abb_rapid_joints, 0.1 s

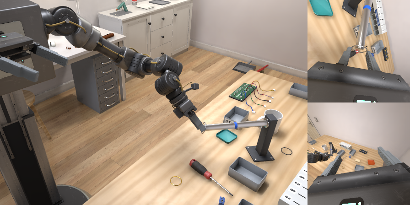R joints 132 13 -98 131 -61 -40 -13, 503 37 559, 78 53 -32, 61 -77 20, 110. L joints 14 48 1 104 -62 -56 140, 566 518 174, 66 22 -72, 71 -50 50, 44. Torso joints 833. Camera 1022 -132 799, -62 56 -55, 67 74 0
T_ROB_R: MoveAbsJ [132.3,13.2,-97.8,131.4,-61.0,-39.5,-13.1], vmax, fine, tool0;
T_ROB_R: g_MoveTo 110.0;
T_ROB_L: MoveAbsJ [14.3,48.1,0.7,104.5,-62.4,-56.0,140.3], vmax, fine, tool0;
T_ROB_L: g_MoveTo 44.4;
Set_torso [832.7];

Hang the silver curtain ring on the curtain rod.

T_ROB_R: MoveAbsJ [132.2,13.2,-97.8,131.4,-61.0,-39.5,-13.1], vmax, fine, tool0;
T_ROB_L: MoveAbsJ [15.3,48.6,0.6,100.7,-59.3,-54.0,135.9], vmax, fine, tool0;
T_ROB_L: g_MoveTo 34.6;
